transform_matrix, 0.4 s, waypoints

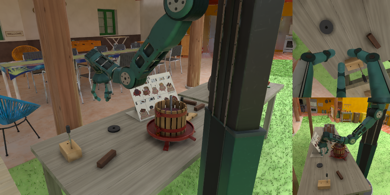R 373 -430 253, -2 0 -100, 35 94 0, 34, tips 0 -25 152, 22 13 152, -22 13 153. Base. Camera 297 618 619, -14 -93 -34, -99 15 -1
matrix: -0.936 0.351 -0.015 0.373 0.351 0.936 0.001 -0.430 0.014 -0.004 -1.000 0.253; gripper: 0.034; thumb: 0.000 -0.025 0.152; index: 0.022 0.013 0.152; middle: -0.022 0.013 0.153
base: 0.000 0.000 0.000

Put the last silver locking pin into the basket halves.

matrix: -0.989 0.150 -0.014 0.496 0.150 0.989 0.000 -0.331 0.014 -0.003 -1.000 0.247
